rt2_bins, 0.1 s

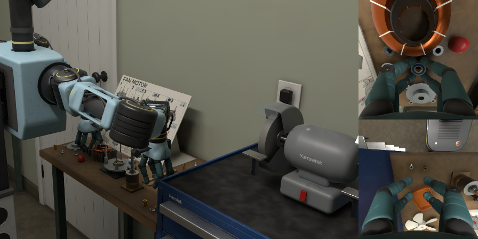R 295 -322 89, 0 1 -100, -1 100 1, 19, tips 19 -18 131, 19 18 131, -19 18 131, -19 -18 131. L 364 164 15, 0 0 -100, -100 -1 0, 6, tips 19 12 131, 19 -11 130, -19 -12 131, -19 13 131. Base. Camera -509 -1252 705, 66 68 -32, 73 -68 3

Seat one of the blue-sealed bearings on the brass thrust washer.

0 128 128 128 128 128 128 211 128 128 128 128 128 128 128 128 128 128 128 128 128 128 139 128 128 128 255 128 128 128 128 128 128 128 128 128 128 128 128 128 128 128
